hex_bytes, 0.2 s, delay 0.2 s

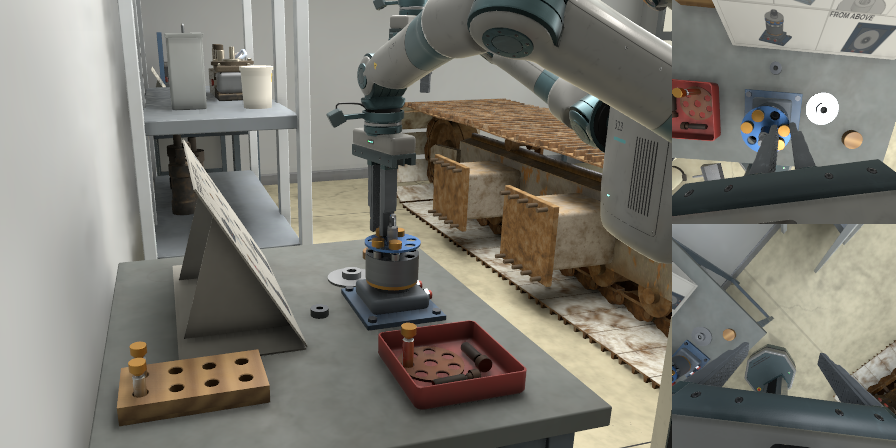R 176 137 1503, 0 100 0, 60 0 80, 128. L 78 330 1045, 0 100 0, -48 0 88, 21. Base. Camera 470, 0 30 95, 100 1 0

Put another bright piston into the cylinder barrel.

80080080080080080000080080C805800800800B82800800800
